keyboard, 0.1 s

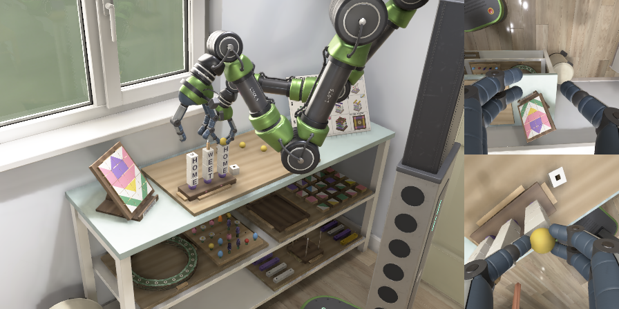R -7 867 1640, 10 99 0, 98 -10 14, 18, tips 0 -19 144, 12 16 146, -12 16 146. L -81 577 1121, -7 100 0, -83 -6 -56, 43, tips 0 30 146, 12 -30 146, -12 -29 146. Base. Camera 1075, 2 49 87, 100 -3 0

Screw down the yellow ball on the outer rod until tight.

R> x15
